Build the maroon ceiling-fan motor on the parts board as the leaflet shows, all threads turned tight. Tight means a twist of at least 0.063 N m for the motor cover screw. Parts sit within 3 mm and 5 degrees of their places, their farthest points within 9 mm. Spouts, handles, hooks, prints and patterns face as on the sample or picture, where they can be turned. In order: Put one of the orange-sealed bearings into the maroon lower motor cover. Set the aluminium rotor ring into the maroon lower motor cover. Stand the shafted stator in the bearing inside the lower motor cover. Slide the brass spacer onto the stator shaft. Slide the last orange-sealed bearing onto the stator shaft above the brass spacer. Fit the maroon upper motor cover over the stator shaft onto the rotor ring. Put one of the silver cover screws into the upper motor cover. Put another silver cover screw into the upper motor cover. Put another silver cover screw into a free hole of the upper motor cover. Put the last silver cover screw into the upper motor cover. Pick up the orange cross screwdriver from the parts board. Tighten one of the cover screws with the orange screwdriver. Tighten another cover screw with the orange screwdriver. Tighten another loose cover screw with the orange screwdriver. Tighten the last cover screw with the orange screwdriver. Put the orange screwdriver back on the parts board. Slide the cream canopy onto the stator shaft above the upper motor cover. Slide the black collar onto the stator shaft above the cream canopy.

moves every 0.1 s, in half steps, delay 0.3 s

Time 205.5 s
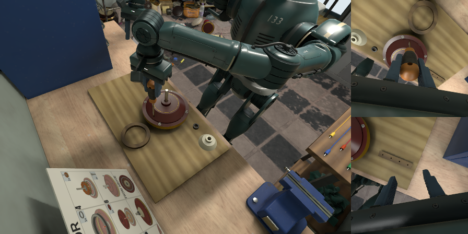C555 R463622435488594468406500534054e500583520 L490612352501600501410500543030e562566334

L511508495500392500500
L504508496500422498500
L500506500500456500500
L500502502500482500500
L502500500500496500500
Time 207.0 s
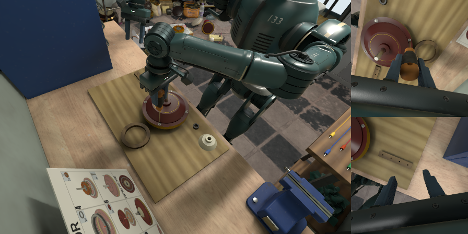C555 R463622435488594468406500534054e500583520 L495617348499600501433500426030e568566327

L500502500500604502500
L500502500502604500500
L498502500500604500500
L500500500500604500500
L500500500502602500500
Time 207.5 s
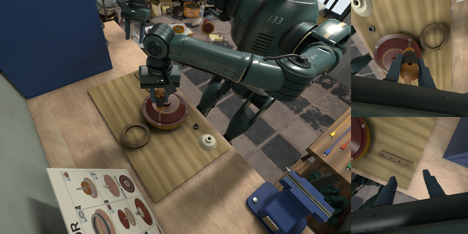C555 R463622435488594468406500534054e500583520 L495617348500600502400500498030e567568327

L500500498502602500500
L500500500500602500500
L500500500500604500500
L500500498500604500500
L500500498502604500500
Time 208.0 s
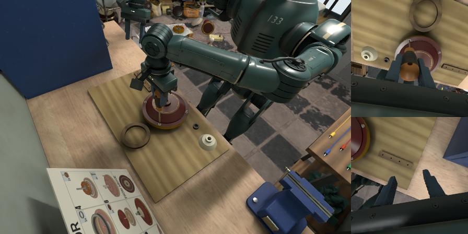C555 R463622435488594468406500534054e500583520 L495617348502600501443500582030e566570328

L500500498500604500500
L500500498500602502500
L500500498500602502500
L500500498500604500500
L498500498500604500500
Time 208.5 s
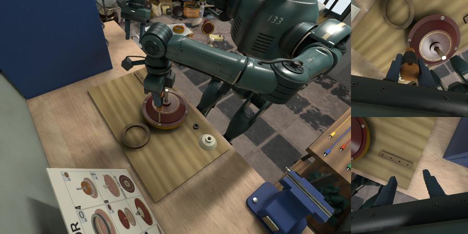C555 R463622435488594468406500534054e500583520 L495617348502600500538500592030e566571328

L500500500500604500500
L500500500500602502500
L500500498500602502500
L498500498500604500500
L498500500498604500500
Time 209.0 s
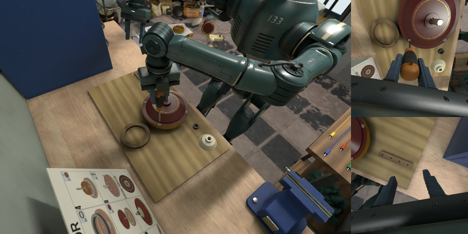C555 R463622435488594468406500534054e500583520 L495617348500600499598500519030e566572327

L498500500498604502500
L500500500500604502500
L498500498500602502500
L498500500500602502500
L498498500500596502500
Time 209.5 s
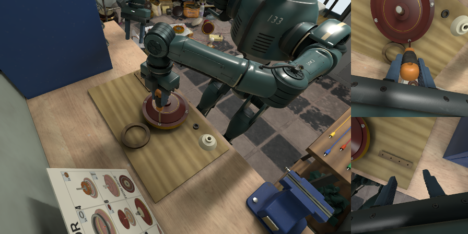C555 R463622435488594468406500534054e500583520 L495617348499600499569500428030e566573327

L498494500500556502500
L498488500498504502500
L500490500498452500500
L502498500500414500500
L500500500500398500500
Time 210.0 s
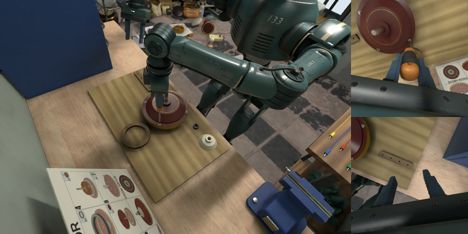C555 R463622435488594468406500534054e500583520 L494616348498600500504500400030e567574326

L500500500500394500500e498488504
L500500500500394500500
L500500500500394500500
L500500500500394500500
L502500500498394500500
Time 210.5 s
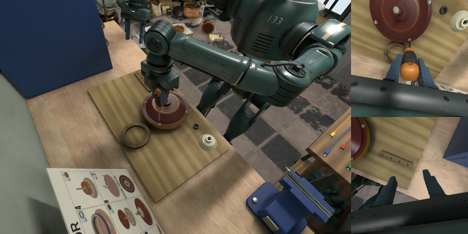C555 R463623435488594468406500534054e500583520 L494616348499600499578500437030e567572327

L502500500498394500500
L500500500500394500500
L500498500500394500500
L500498500500394500500
L500500500500394500500
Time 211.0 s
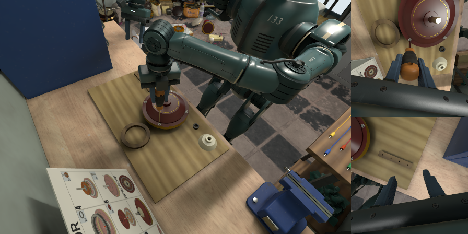C555 R463622435488594468406500534054e500583520 L495616348500600498594500533030e566570327

L500500500498394500500
L500500500498394500500
L502500502500392500500
L502498500500394500500
L500498500500394500500
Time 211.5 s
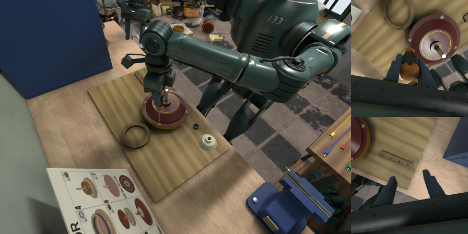C555 R463622435488594468406500534054e500583520 L495616348502600499521500598030e566570328

L498500500498394500500
L500500500498394500500
L500500502500394500500
L500500500500394500500e502488500
L500500500500394500500
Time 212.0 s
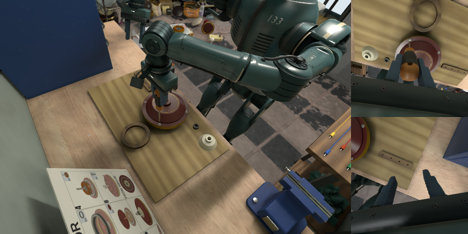C555 R463622435488594468406500534054e500583520 L495616348501600501428500569030e566569328

L500498500500400500500
L500500500500438498500
hold
L500500502500498500500
hold
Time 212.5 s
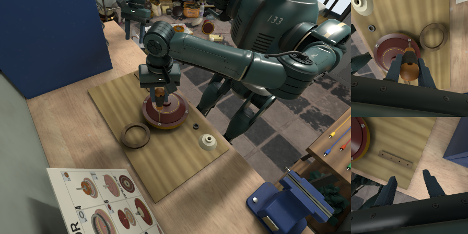C555 R463622435488594468406500534054e500583520 L495616348499600502402500481030e567566327

hold
L500504498
L500510498500506500500
L500508500500544500500
L500502500500586500500
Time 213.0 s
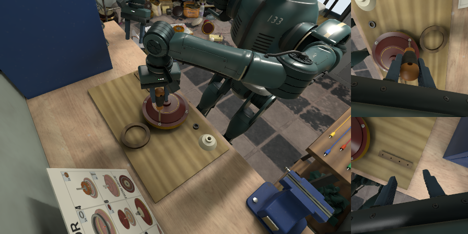C555 R463622435488594468406500534054e500583520 L495616348500600502403500478030e567566327

L500500500500604500500
L500500500500606500500
L500500500500606500500
L500500498500606500500
L500500498500606500500
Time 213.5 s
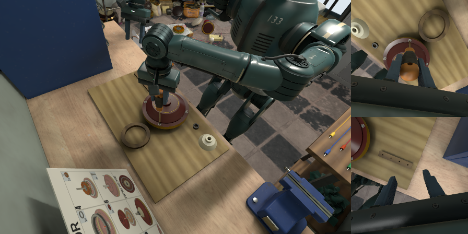C555 R463622435488594468406500534054e500583520 L495617348501600502409500541030e567568328

L500500498500608500500
L500500498500608500500
L500500498500608500500
L500500498500606500500
L500500498500606502500
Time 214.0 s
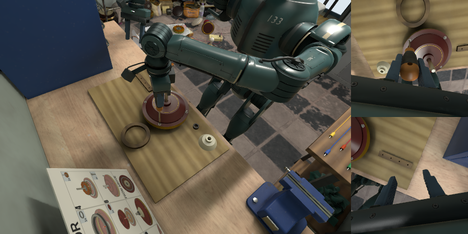C555 R463622435488594468406500534054e500583520 L495617348502600500487500599030e566570328

L500500498500606502500
L498500498500606500500
L498500498498608500500
L500500498498608502500
L500500498500608502500
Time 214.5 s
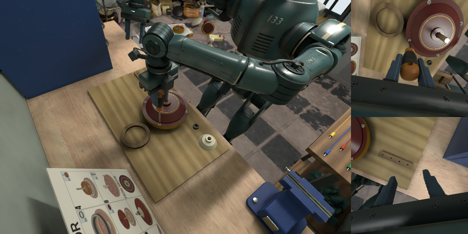C555 R463622435488594468406500534054e500583520 L495617348501600499578500563030e566571327

L498500498500606500500
L498500498498606500500
L498500500498608502500
L498500498500608502500
L498500498500606502500
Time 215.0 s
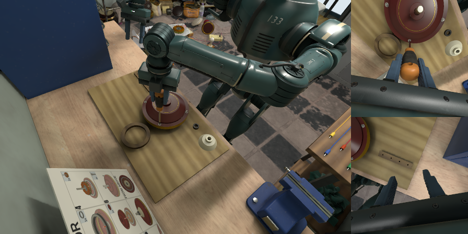C555 R463622435488594468406500534054e500583520 L495617348500600499594500466030e566572327

L498500500500606502500
L498498500498598502500
L498494500498558502500
L500488500498506502500
L500492500498452502500
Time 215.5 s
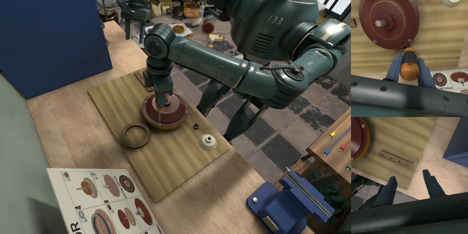C555 R463622435488594468406500534054e500583520 L495617348499600500520501402030e567573326

L500498500500414500500
L500500500500398500500
L500500500500394500500
L500500500500394500500
L502498500500394500500e500488502
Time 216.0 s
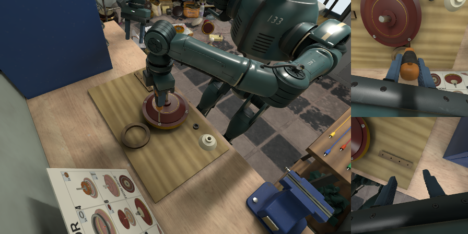C555 R463622435488594468406500534054e500583520 L494616348498600499548500412030e567572326

L502498500500394500500
L500500500500394500500
L500502500498394500500
L500500500498394500500
L500498500500394500500
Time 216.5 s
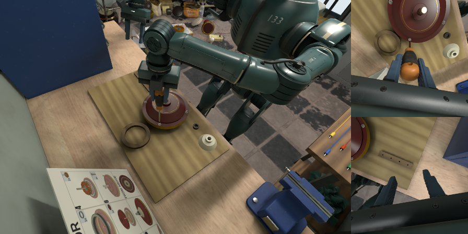C555 R463622435488594468406500534054e500583520 L495616348500600498600500494030e566570327

L502498500500394500500
L502500500498394500500
L500500500498394500500
L500500500500394500500
L500498500500392500500
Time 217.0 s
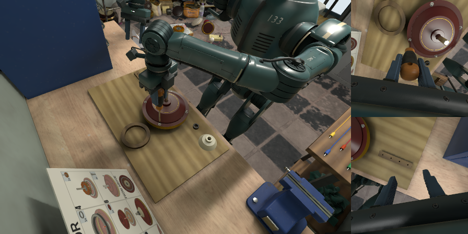C555 R463623435488594468406500534054e500583520 L495616348502600499557500582030e566570328

L500498500498392500500
L500500502498394500500
L500500502498394500500
L500500500500394500500
L500500500500394500500
